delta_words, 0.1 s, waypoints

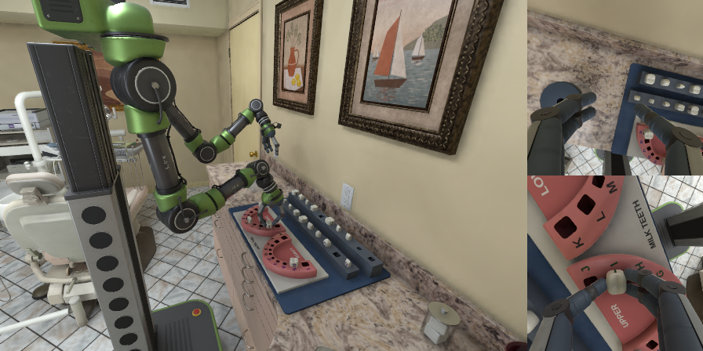R 33 569 887, -8 99 -9, -100 -8 -1, 20, tips 0 -18 144, 12 20 146, -12 19 146. L 54 367 1258, 24 97 10, 50 -4 -87, 52, tips 0 35 145, 12 -34 147, -12 -34 147. Base. Camera 634, 0 37 93, 100 -1 0

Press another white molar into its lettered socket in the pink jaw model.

R left 1 up 4 away 1 tipright 1 open 6t500496500i500504500m500504500 L right 1 away 1 open 1t500501500i500500499m500500499 B500500500
